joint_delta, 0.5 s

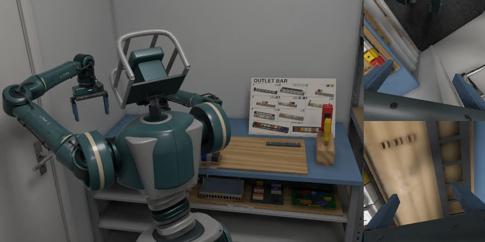R joints 80 35 -72 63 -103 97 -21, 589 -282 84, 0 0 -100, 73 -68 0, 96. L joints 128 30 -97 96 -56 99 -114, 404 103 315, 0 0 -100, 0 100 0, 110. Torso joints 382. Base. Camera -1005 458 836, 82 -44 -38, -49 -87 -6

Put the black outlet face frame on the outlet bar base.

R489541497398495462361500 B500500500
